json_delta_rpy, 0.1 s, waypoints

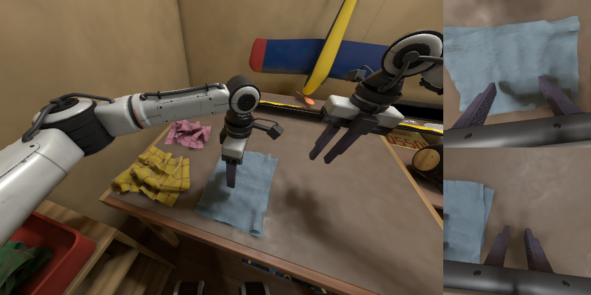R 434 -284 911, 2 8 -100, -27 -96 -8, 30. L 434 -43 836, -1 -1 -100, -95 32 1, 86. Base. Head 0 45. Camera 151 0 1230, 71 0 -71, 0 -100 0

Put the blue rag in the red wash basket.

{"right": {"position": {"x": 0.0, "y": -0.3, "z": 0.0}, "rotation": {"roll": -0.2, "pitch": 0.0, "yaw": -0.1}}, "left": {"position": {"x": -1.8, "y": -7.8, "z": -36.1}, "rotation": {"roll": 1.0, "pitch": -0.5, "yaw": -0.5}}, "head": {"pan": 0.1, "tilt": 0.0}}
